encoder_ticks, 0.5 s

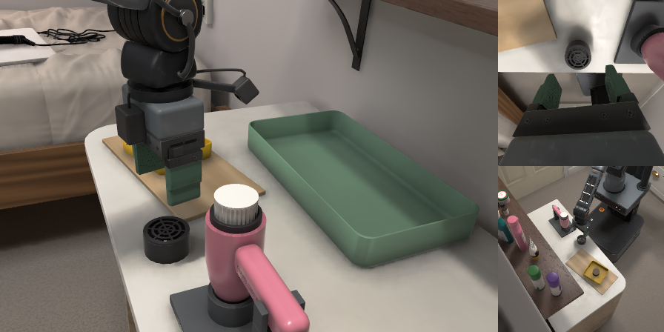R joints -10 32 98 -2 50 -165, 531 81 114, 1 -2 -100, -6 -100 2, 74. Torso joints 378. Camera 291 -350 403, 57 66 -49, 78 -63 5
1931,2409,3163,2029,2617,170,74,378

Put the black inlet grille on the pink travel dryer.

1929,2481,3171,2043,2537,158,74,378
